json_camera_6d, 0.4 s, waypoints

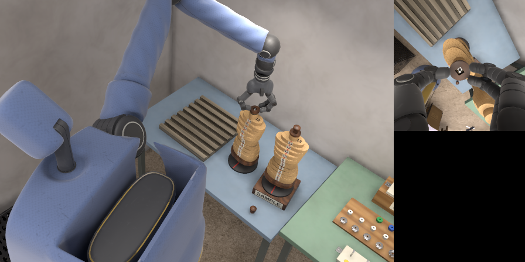R 253 -95 1863, -6 68 73, 100 -1 10, 36, tips 0 -30 159, 15 28 160, -15 28 160. Base. Camera 1645, 7 -68 -73
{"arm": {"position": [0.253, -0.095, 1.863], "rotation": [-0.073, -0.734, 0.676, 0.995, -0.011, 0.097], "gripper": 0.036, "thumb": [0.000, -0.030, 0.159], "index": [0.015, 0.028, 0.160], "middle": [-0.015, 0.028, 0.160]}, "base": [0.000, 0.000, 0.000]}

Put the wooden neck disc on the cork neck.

{"arm": {"position": [0.253, -0.088, 1.872], "rotation": [-0.074, -0.734, 0.676, 0.995, -0.011, 0.097], "gripper": 0.021, "thumb": [0.000, -0.026, 0.158], "index": [0.015, 0.026, 0.160], "middle": [-0.015, 0.025, 0.159]}, "base": [0.000, 0.000, 0.000]}
